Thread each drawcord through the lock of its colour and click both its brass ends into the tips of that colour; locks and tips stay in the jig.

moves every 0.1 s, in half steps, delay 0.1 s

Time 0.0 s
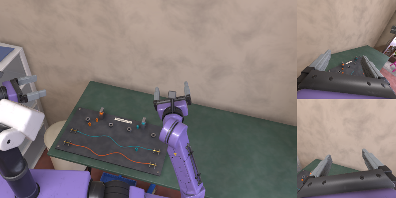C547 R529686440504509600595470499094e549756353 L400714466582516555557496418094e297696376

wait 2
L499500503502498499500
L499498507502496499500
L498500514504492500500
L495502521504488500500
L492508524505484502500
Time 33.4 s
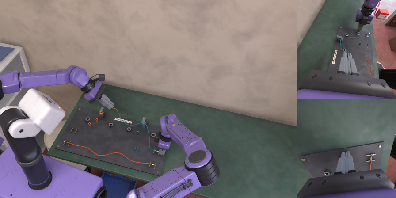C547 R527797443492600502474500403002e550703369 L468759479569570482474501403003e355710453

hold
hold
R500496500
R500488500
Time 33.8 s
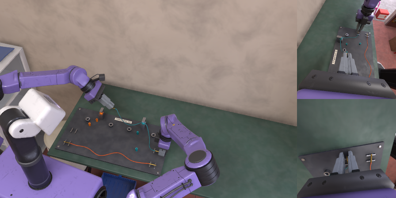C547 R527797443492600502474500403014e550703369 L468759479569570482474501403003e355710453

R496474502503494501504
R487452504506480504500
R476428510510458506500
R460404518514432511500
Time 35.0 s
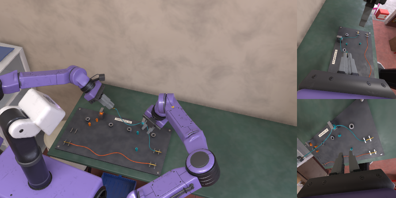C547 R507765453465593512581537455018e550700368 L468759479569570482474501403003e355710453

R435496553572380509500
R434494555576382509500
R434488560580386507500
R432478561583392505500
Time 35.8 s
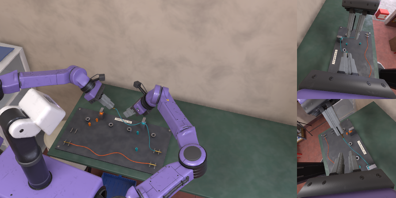C547 R484760472436574518542515589018e545714382 L468759479569570482474501403003e355710453

R457508521519480502500
R470510511
R480510505
hold
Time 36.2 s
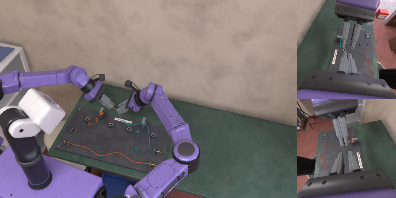C547 R476761477432571518526500597018e541717388 L468759479569570482474501403003e355710453

hold
hold
R495502503
R488506504502500499500
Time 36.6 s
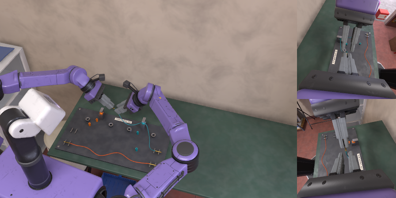C547 R475761477432571518526500597018e540717388 L468759479569570482474501403003e355710453

R480510505
R477512507
R479510506
R487506504
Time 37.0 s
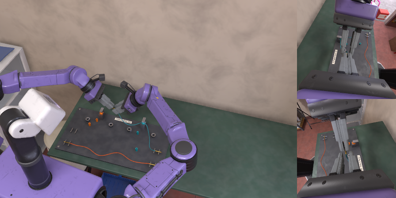C547 R472763478432571518526500597018e539718389 L468759479569570482474501403003e355710453

hold
R498500501500500500482
hold
hold
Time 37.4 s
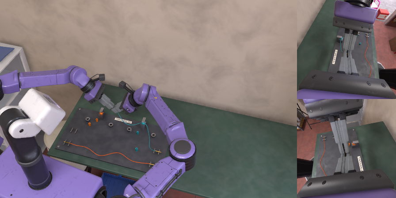C547 R470764478432571518526500597002e538718390 L468759479569570482474501403003e355710453

hold
L502500499498500501512
hold
hold
hold
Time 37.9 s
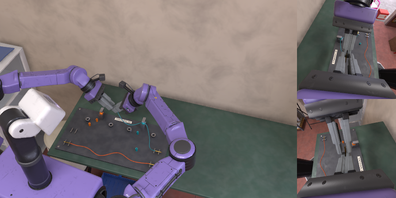C547 R470764479432571519526500597002e538718391 L469759479569570482474500403015e355710454

L498498501
L494492501
R502500499502500499500 L487486502
R506500499504494491500 L481480503
R517498498511486481500 L478482504501500497500
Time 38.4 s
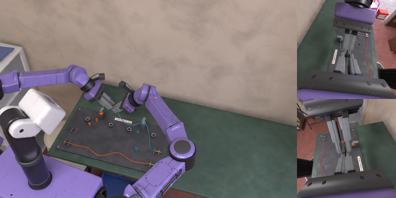C547 R470764479432571519526499597002e538718390 L468758479569570482474500403015e355709453

R530496498519472466500 L483492502499498494500
R545496500529460450500 L489512496497494490500
R555496499536446433500 L505542484496488482500
R564496497543436420500e482424496 L518568473495484476500
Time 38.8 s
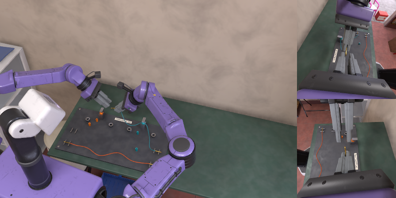C547 R474763478439577518515489598002e537714391 L465756480570569482475500403015e351710452

R566500494547432414500 L527584469494480470500
R565506492549430411500 L527584469494480470500
R561518488549430411500 L523570475496484473500
R555530486549428411500 L517550480497488481500
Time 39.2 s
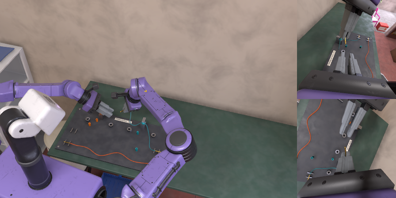C547 R486764478477594526462466586002e536702389 L468770475582556488486500401015e347720452

R552542483548430412500 L511528490
R547552481547432414500 L504512496
R538562479541442426500
R529568481533452441500
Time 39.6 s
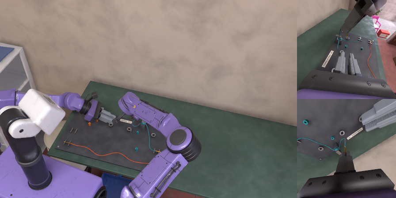C547 R494769476506588547421476556002e536693384 L471776472587549492491500400015e346726452

R517568485523466462500
R509560491513478478500
R504544494506490490500
R501528497
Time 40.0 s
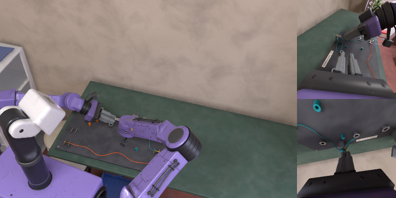C547 R499781473518572567404498528002e536694385 L471776472587549492491500400015e346727452

R499514498501500497500
hold
hold
hold
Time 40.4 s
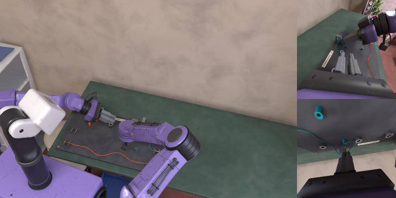C547 R499785472519571568403500526002e535696386 L471776472587549492491500400015e346727452

hold
R500504500501500502500
R500508500
R500512500
R500514500
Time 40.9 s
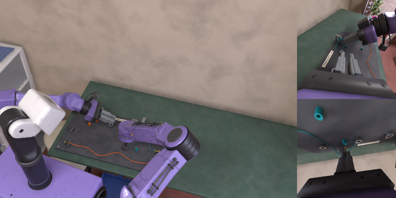C547 R499786472518571568403500526002e535696386 L471776472587549492491500400015e346727452

R500514500
R500512500
R500508500
hold
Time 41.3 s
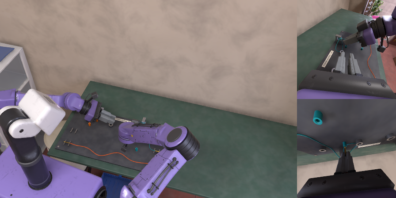C547 R499788473518571568404500526002e535698387 L471776472587549492491500400015e346727452

hold
hold
R500506500
R500510500
R500516500e504516504
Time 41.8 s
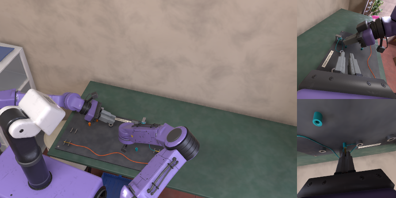C547 R499789473518571568403500526002e535698387 L471776472587549492491500400015e346727452

R500514500
R499518498
R499522498
hold
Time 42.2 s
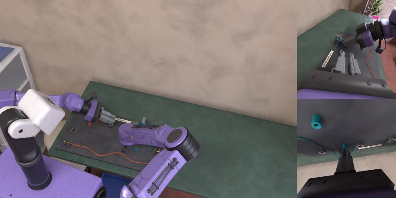C547 R499790473519570569404500526002e536700388 L471776472587549492491500400015e346726452

hold
hold
R500510500498500501500
R500502500500500500512
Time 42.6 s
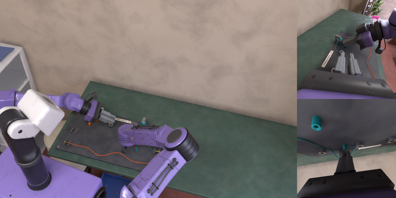C547 R499790473519569570404500526002e536700388 L471776472587549492491500400015e346726452

R500500500
hold
R499494498
R498496496
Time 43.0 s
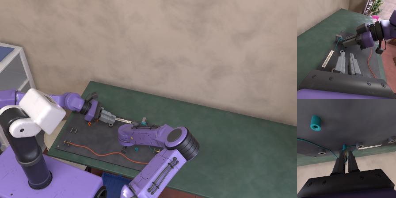C547 R499790473519569570404500526014e535700388 L471776473587549492491500400015e346726452

R499498494
R497500490
R494500479
R491498469 L501498497500500500504
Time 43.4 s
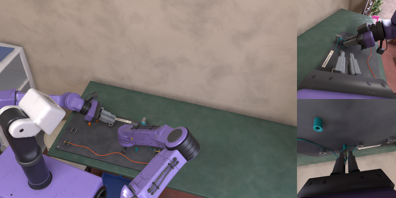C547 R499790471519569570404500526014e536699388 L471776473587549492491500400015e346726452

R490490458 L510494493501502502500
R492480453498502505500 L524488486501504506500e526472512
R499468453496510520500 L548476471502510513500
R508458458492518538500e550492430 L569466459504514518500
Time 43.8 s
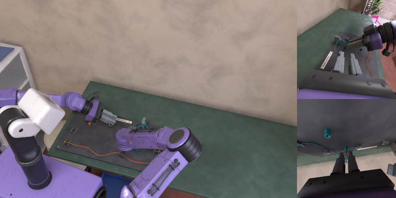C547 R497788464518570569404499527014e537697385 L473775471586550491490500401019e347725452

R527450469484530562500e569508405 L583460452504516521500e597428514
R539448476476542581500e574522389 L583460452504516522500
R553450485469554598500e569536392 L568464462503512519500
R559456488461560606500e556550407 L548474471503508514500
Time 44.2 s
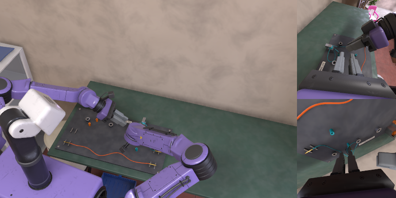C547 R502780459503580559417469546014e547697371 L487768463578561484480500402019e362714456

R566468494453564608500 L524486486501504506500
R567480496445566605500
R572500497436566601500
R573514499429564596500 L500500500
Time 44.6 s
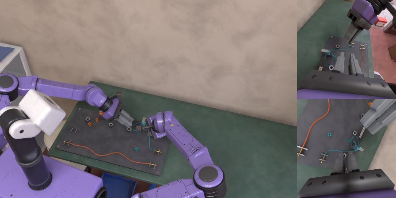C547 R513775457469586540470451582014e555706358 L491766461575564483478500403019e370709455

R569530499430556584500
R560540499436548570500
R545546500452536551500
R531544500466524535500
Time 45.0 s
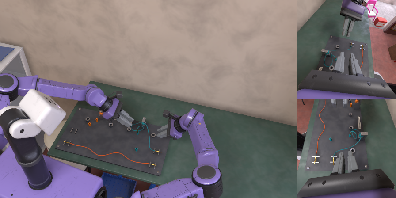C547 R524779457441578523514481597014e555715363 L491766461575564483478500403019e370709455

R516536501482514518500
R506526499
R500514500498502501500
hold
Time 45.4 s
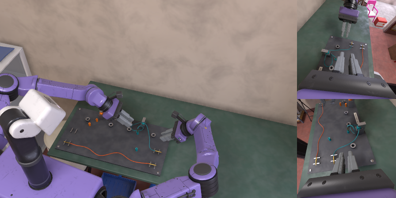C547 R528786457432571519526500596014e554720368 L491766461575564483478500403019e370709456

hold
hold
R497504486503500505500
R492508470505500515500
R485518443507502528500
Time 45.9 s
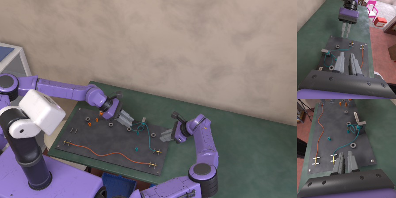C547 R528786457431570519526500597014e554720368 L491766461575564483478500403019e370709456

R480526429509502536500
R483532430510504533500
R487534446508502525500
R492528470505502515500
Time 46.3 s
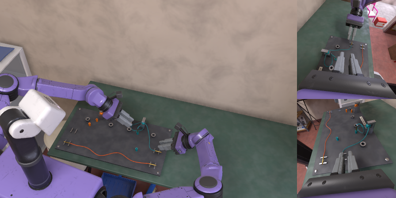C547 R525790446421556523528500596014e558726357 L491766460575564483478500403019e370709456

R494520487
R499512498
hold
hold
